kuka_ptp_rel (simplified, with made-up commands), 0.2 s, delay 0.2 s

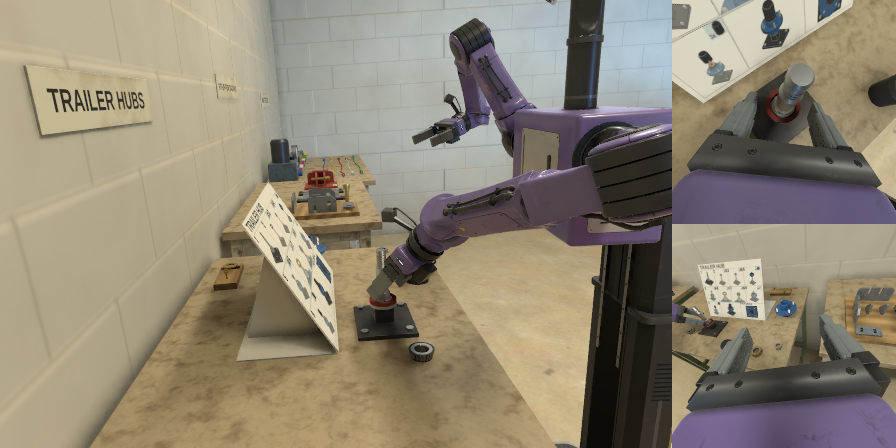R joints 152 4 -86 132 135 -140 87, 302 -470 318, 87 39 -30, 41 -91 1, 94. L joints 110 65 52 133 44 40 33, 468 131 90, 50 -44 -75, -67 -74 0, 72. Torso joints 765. Base. Camera 511 990 461, 6 -96 -26, -100 -4 -7

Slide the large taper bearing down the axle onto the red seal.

R: PTP_REL {A1 -0.12, A2 0.15, A3 0.17, A4 -0.19, A5 0.08, A6 0.12, A7 0.00}
L: PTP_REL {A1 4.14, A2 -5.29, A3 4.10, A4 -2.24, A5 8.69, A6 3.53, A7 -2.61}
